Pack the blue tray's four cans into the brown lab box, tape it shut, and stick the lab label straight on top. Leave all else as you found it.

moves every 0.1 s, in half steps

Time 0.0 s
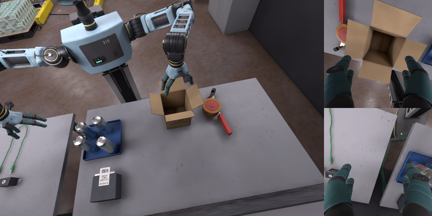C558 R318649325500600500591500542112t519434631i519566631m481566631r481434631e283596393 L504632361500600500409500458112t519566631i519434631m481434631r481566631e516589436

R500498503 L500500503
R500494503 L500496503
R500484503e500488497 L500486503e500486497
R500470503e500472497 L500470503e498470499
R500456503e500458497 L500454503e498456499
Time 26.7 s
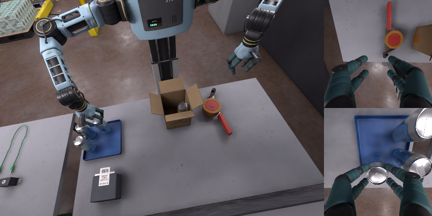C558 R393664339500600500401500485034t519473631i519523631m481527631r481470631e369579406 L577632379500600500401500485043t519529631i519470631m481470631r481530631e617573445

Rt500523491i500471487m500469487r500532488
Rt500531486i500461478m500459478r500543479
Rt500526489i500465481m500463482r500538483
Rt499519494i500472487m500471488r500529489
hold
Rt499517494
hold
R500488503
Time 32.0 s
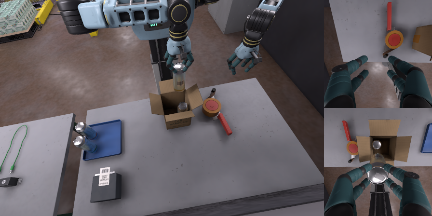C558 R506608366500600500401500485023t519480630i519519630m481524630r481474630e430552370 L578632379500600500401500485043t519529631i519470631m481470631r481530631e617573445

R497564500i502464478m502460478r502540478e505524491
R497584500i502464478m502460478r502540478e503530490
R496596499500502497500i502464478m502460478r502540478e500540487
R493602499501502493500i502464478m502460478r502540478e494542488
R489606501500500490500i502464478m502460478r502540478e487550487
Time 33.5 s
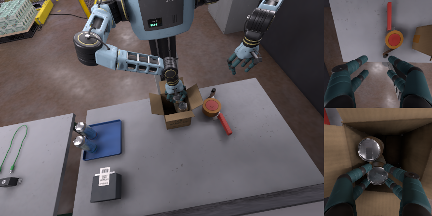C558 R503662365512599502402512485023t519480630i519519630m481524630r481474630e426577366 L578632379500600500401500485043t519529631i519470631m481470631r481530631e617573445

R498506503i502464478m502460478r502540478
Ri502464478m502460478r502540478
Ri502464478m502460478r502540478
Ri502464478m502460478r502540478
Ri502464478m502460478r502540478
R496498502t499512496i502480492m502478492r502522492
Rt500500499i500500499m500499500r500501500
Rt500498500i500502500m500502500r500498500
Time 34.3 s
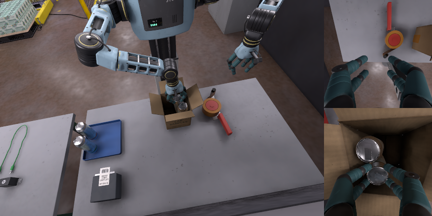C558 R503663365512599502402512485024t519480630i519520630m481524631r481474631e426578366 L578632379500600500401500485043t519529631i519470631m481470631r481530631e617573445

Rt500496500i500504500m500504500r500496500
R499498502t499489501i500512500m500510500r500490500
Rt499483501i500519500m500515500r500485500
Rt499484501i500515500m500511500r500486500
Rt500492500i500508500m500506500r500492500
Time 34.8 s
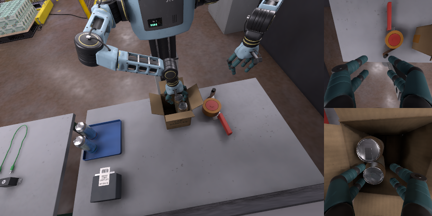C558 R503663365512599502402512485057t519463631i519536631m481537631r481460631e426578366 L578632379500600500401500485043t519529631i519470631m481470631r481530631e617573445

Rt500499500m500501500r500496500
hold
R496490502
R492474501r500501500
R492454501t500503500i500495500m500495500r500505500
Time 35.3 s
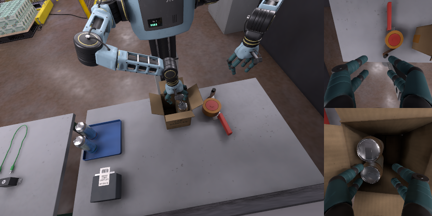C558 R503661365512599502402512485060t519462631i519538631m481538631r481456631e425577366 L578632379500600500401500485043t519529631i519470631m481470631r481530631e617573445

R492440501t500507499i500490499m500489499r500511500
R492422501t499500500i500501500m500501500r500505500
R487400500t500498500m500503500r500503500e481446508
R465400493500500503500i500506501e459444513
R428420484
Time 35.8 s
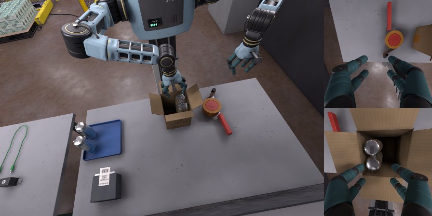C558 R501646364513599502402513485057t518463631i519536631m481536631r481462631e420567367 L578632379500600500401500485043t519529631i519470631m481470631r481530631e617573445

R397450475499500504500
R376476470
R365492467501500506500
R364498466
R365500467501500506500
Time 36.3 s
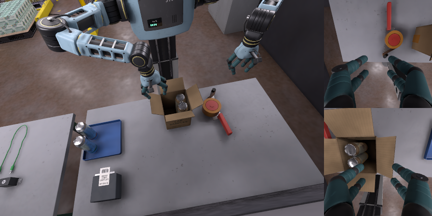C558 R475638357510599501402510486060t519462631i519538631m481538631r481462631e397565376 L577632379500600500401500485043t519529631i519470631m481470631r481530631e617573445

R365502467
R365502467501500506500e419512566
R365500467e428512568
R365500467501500506500e437514567
R365500467498500506500e445516566
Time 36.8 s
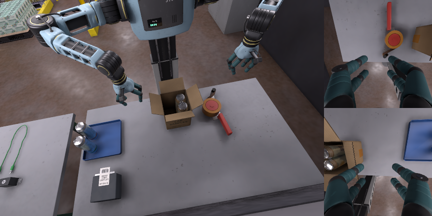C558 R447637350509600501401509485060t519462631i519538631m481538631r481462631e379569391 L578632379500600500401500485043t519529631i519470631m481470631r481530631e617573445

R364502466
R365502467499500504500
R365502467501500506500
R365500467
R365500467499500507500
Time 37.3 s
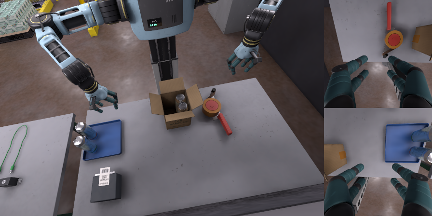C558 R421638343506600501401507485060t519462631i519538631m481538631r481462631e370573403 L577632379500600500401500485043t519529631i519470631m481470631r481530631e617573445

R365500467
R365500467498500506500
R364502469
R364502469498500506500
R365504467499500507500
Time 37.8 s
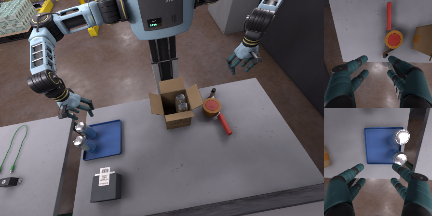C558 R390638334504600500401504485060t519462631i519538631m481538631r481462631e368575408 L577632379500600500401500485043t519529631i519470631m481470631r481530631e617573445

R382524472e510496485
R411558480499500507500e511498476
R443578488
R472576496
R490556500
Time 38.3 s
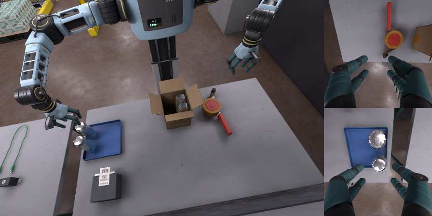C558 R372649330501600501401501485060t519462631i519538631m481538631r481462631e370575404 L577632379500600500401500485043t519529631i519470631m481470631r481530631e617573445

R498530503498500503500
hold
hold
R500500503
hold
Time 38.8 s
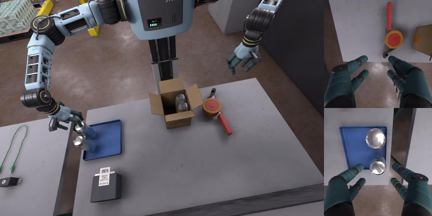C558 R372653330500600500401500485060t519462631i519538631m481538631r481462631e370576404 L577632380500600500401500485043t519529631i519470631m481470631r481530631e617573445

hold
hold
R502498501
hold
R503498502
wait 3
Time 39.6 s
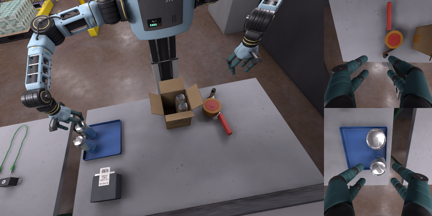C558 R372653330500600500401500485060t519462631i519538631m481538631r481462631e370576404 L577632379500600500401500485043t519529631i519470631m481470631r481530631e617573445

R499512504t500505500i500495500m500495500r500505500
R497528508
R495542509t500505500i500495500m500495500r500505500
R497548508t500505500i500495500m500495500r500505500
R498546506t500505500i500495500m500495500r500505500
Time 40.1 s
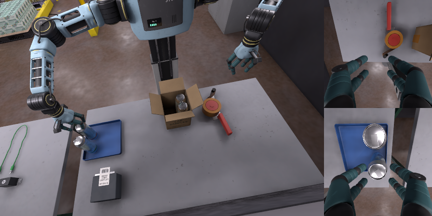C558 R371659331500600500401500485049t519468631i519533631m481533631r481467631e371577403 L577632379500600500401500485043t519529631i519470631m481470631r481530631e617573445

R499540504t500505500i500495500m500495500r500505500
R499524504t500505500i500495500m500495500r500505500
R500510503t500505500i500495500m500495500r500505500
Rt500505500i500495500m500495500r500499500
Rt500505500i500495500m500500501r500499500
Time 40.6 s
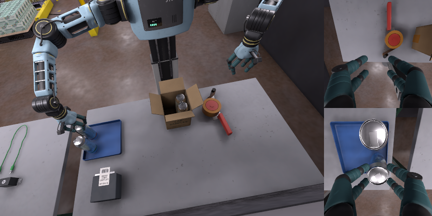C558 R371664331500600500401500485035t519475631i519526631m481527631r481471631e371578401 L577632380500600500401500485043t519529631i519470631m481470631r481530631e617573445

Rt500499500i500495500m500501500
Ri500494500
Rt500506499i500492498m500490498r500509499
Rt500519494i500478491m500474491r500526492
Rt500528488i500465481m500461481r500540482
Ri500465481m500461481r500540481
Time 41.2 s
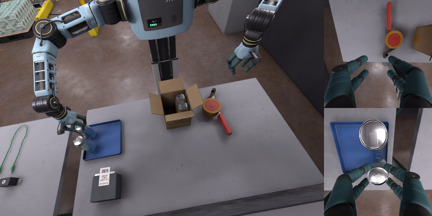C558 R371664331500600500401500485026t519479630i519521631m481525631r481473631e371579401 L577632379500600500401500485043t519529631i519470631m481470631r481530631e617573445

Rt499517494i500474488m500469487r500531488
hold
Ri500474488r500531487
hold
R500488503
R500466503
R506434502t499517494i500472487m500467485r500533486
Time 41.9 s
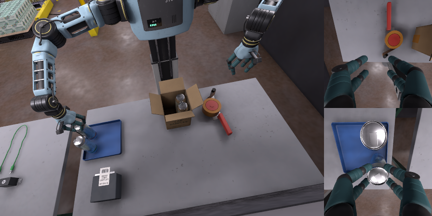C558 R371663331500600500401500485023t520481630i519520630m481525631r481473631e371578402 L577632379500600500401500485043t519529631i519470631m481470631r481530631e617573445

R513404506t499519492i500469484m500463482r500537483
R537388509t499522490i500465481m500460479r500540480
R565390511t499523489i500464479m500458477r500542478
R591402514
R606412515
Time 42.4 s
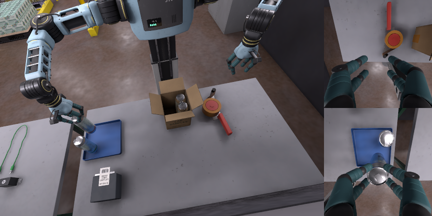C558 R382641332500600499401500485022t520481629i519519630m481525631r481473631e368575408 L577632380500600500401500485043t519529631i519470631m481470631r481530631e617573445

R612418517
R613420518e512476479
R615422520e515472471
R616422518e519468467
R615422520e524466460
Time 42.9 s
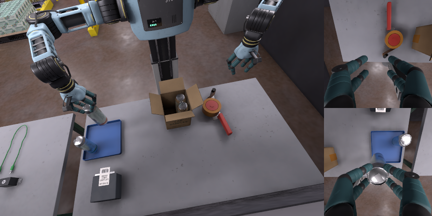C558 R406624335499600499401499485022t520482629i519519630m481525631r481473631e370571404 L577632379500600500401500485043t519529631i519470631m481470631r481530631e617573445

R614422517
R616426518
R620434519t498522491i501465480m501459477r501542478
R625444520501498498500
R629454521e556458442
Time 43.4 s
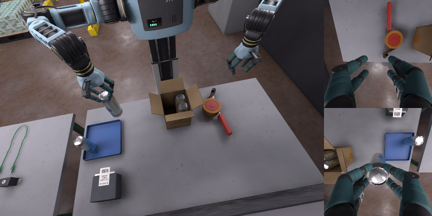C558 R429612338499600500401499485021t520481629i519519630m481525631r481473631e377563395 L577632379500600500401500485043t519529631i519470631m481470631r481530631e617573445

R632466520e564456441
R635478520e573460440
R636486521i501465479m501458476r501542477e580464441
R636492521i501465480m501458476r501542477
R635496523
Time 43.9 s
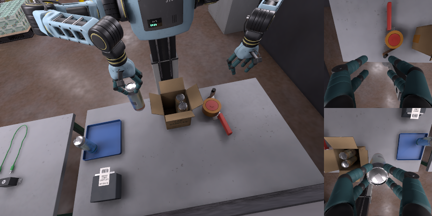C558 R461607342499600500401499485021t520481629i519519630m481525631r481473631e393555382 L578632379500600500401500485043t519529631i519470631m481470631r481530631e617573445

R635496523i501465480m501458476r501542477
R633498522i501465480m501458476r501542477
R631496522i501465480m501458476r501542477e608482463
R615498520i501465480m501458476r501542477
R589498517i501465480m501458476r501542477
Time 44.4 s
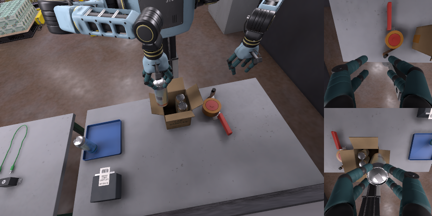C558 R488607346499600500401499484021t520481629i519519630m481525631r481473631e414551373 L578632379500600500401500485043t519529631i519470631m481470631r481530631e617573445

R558498513i501465480m501458476r501542477
Ri501465480m501458476r501542477
Rt498521491i502465480m501458476r501542477
R499496502i502465480m502458476r502542477
Ri502465480m502458476r502542477
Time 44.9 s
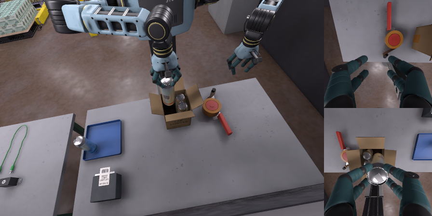C558 R493607347500600500401500484021t520481629i519519630m481525631r481473631e421551372 L578632379500600500401500485043t519529631i519470631m481470631r481530631e617573445

Ri502465480m502458476r502542477
Ri502465480m502458476r502542477
Ri502465480m502458476r502542477
R496496505i502465480m502458476r502542477
R493496505i502465480m502458476r502542477
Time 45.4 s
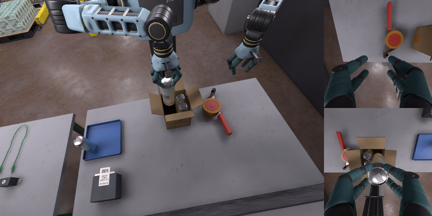C558 R494607347500600500401500484021t520481629i519519630m481525631r481473631e421551372 L578632379500600500401500485043t519529631i519470631m481470631r481530631e617573445

Ri502465480m502458476r502542477
Ri502465480m502458476r502542477
Ri502465480m502458476r502542477
Ri502465480m502458476r502542477
Ri502465480m502458476r502542477
R498500503i502465480m502458476r502542477
R498516503i502466480m502458476r502542477
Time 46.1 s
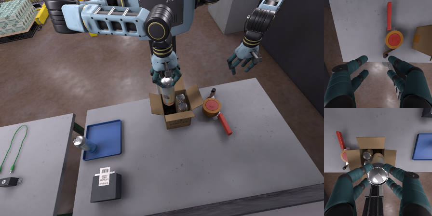C558 R493608347500600500401500484021t520481629i519519630m481525631r481473631e420551372 L578632379500600500401500485043t519529631i519470631m481470631r481530631e617573445

R498538503i502466480m502458476r502542477
R495564503i502466480m502458476r502542477
R496584505i502466480m502458476r502542476
R496598505500500503500i502466480m502458475r502542476
R499602504i502466480m502458475r502542476
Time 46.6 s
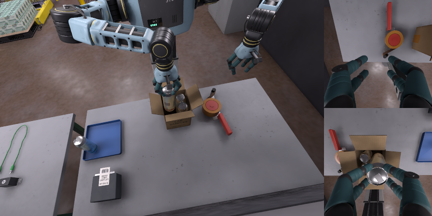C558 R493624347499600500401499485021t520481629i519519630m481525631r481473631e421557369 L578632379500600500401500485043t519529631i519470631m481470631r481530631e617573445

R502606504499500504500i502466480m502458476r502542477e527536486
R505608504498500506500i502466480m502459476r502541477e531538486
R506608505497500508500i502466480m502459476r502541477
R506608505498500509500i502466481m502458476r502542477
R505598504498500506500i503466481m502458476r502542477
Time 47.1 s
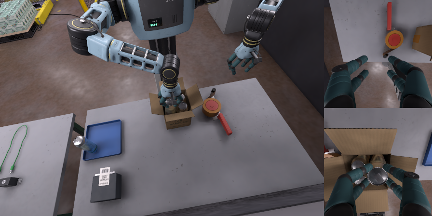C558 R495648348493600500401493485021t520481629i519519630m481525631r481473631e428566366 L578632379500600500401500485043t519529631i519470631m481470631r481530631e617573445

R503584502498500506500i503466481m502458476r502542477
R500564503i503466481m502458476r503541477
R499548504i503466481m503458476r503542477
R498534503i503466481m503459476r503542477
R498524503i503466481m503459476r503542477
